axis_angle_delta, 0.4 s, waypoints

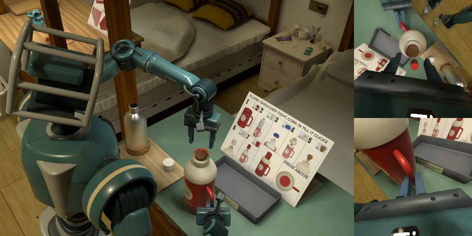R 405 -185 108, 58 64 -50, 75 -67 0, 12. L 429 -91 336, -1 -1 -100, -48 88 0, 60. Base. Camera -194 -727 1156, 49 60 -63, 77 -63 0

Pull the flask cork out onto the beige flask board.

right position: 0.0 0.0 0.0; rotation: -0.94 -0.22 -0.27 0.2; gripper: 0.0
left position: -0.1 -0.1 -5.2; rotation: -0.63 -0.77 0.05 0.4; gripper: 2.0
base: 0.0 0.0 0.0
